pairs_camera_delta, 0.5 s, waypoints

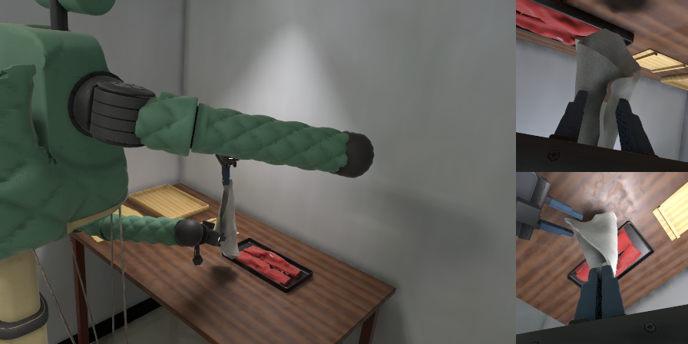R -112 30 1539, -2 91 42, -31 -41 86, 3. L -143 226 1552, 33 19 92, -90 -24 37, 35. Base. Camera 957, 9 -93 -35

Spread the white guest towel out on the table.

R: position x=+0 y=+0 z=+0 rotation rx=+0.0 ry=+0.1 rz=+0.0 grip=-3 | L: position x=-3 y=-1 z=+2 rotation rx=-0.2 ry=+0.0 rz=-0.2 grip=-24 | base forward=+0 left=+0 turn_left=+0.0
